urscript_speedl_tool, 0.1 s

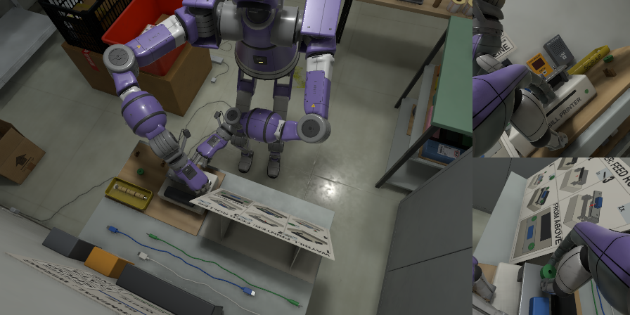R -181 976 387, 0 100 1, 72 1 -69, 11, tips 14 28 124, 15 65 125, 7 44 66, -10 42 58. L -199 1034 496, -36 85 -38, 58 53 62, 60, tips 15 -10 124, 24 -84 125, 7 -84 125, -10 -40 66. Base. Camera 1086, -5 89 45, 100 6 0

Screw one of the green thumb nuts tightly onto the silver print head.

speedl(in_tool([-0.001, -0.004, -0.004, 0.01, 0.02, 1.04]), a=5) # right
rq_move(255) # right
set_thumb([0.000, 0.000, 0.000]) # right
set_index([0.000, 0.000, 0.000]) # right
set_middle([0.000, 0.000, 0.000]) # right
set_ring([0.000, 0.000, 0.000]) # right
speedl(in_tool([0.000, 0.000, 0.000, 0.00, 0.00, 0.00]), a=5) # left
rq_move(99) # left
set_thumb([0.000, 0.000, 0.000]) # left
set_index([0.000, 0.000, 0.000]) # left
set_middle([-0.010, -0.004, 0.011]) # left
set_ring([0.000, 0.000, 0.000]) # left
set_base([0.000, 0.000, 0.00])
